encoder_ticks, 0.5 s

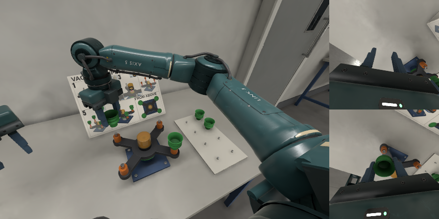R joints 96 12 -82 78 -85 101 29, 488 -11 205, -2 -1 -100, 61 -79 0, 48. L joints 101 52 -88 106 -81 98 -96, 440 233 203, 0 0 -100, 50 -87 0, 44. Torso joints 351. Base. Camera 108 -36 493, 73 -33 -60, -42 -91 0
3139,2182,1111,2932,1075,3191,2376,48,3192,2643,1049,3254,1128,3167,960,44,351,0,0,2048

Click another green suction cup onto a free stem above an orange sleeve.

3132,2182,1109,2935,1069,3182,2363,37,3192,2644,1049,3254,1128,3167,960,44,351,0,0,2048
